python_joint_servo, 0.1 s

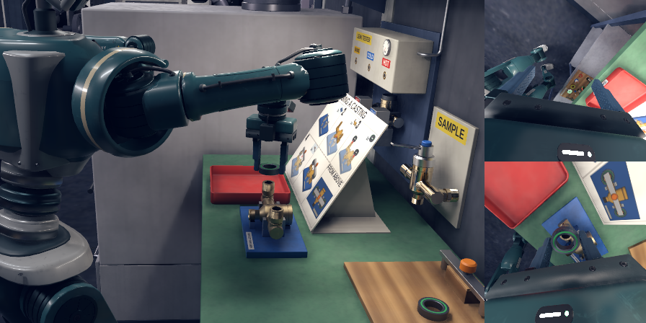R joints 106 48 -111 107 -83 78 -146, 448 -214 136, 1 0 -100, 37 -93 0, 51. L joints 93 49 -87 122 -85 94 -44, 370 170 174, -2 1 -100, 89 -46 -2, 110. Torso joints 435. Base. Camera -455 -892 545, 72 61 -33, 65 -76 3
right.servo_j([1.843, 0.837, -1.939, 1.863, -1.449, 1.359, -2.542])
right.gripper.move(0.051)
left.servo_j([1.622, 0.852, -1.517, 2.128, -1.480, 1.646, -0.772])
left.gripper.move(0.110)
torso.move(0.435)
base.move(0.000, 0.000, 0.000)

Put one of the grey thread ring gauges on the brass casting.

right.servo_j([1.830, 0.843, -1.945, 1.868, -1.464, 1.347, -2.540])
right.gripper.move(0.042)
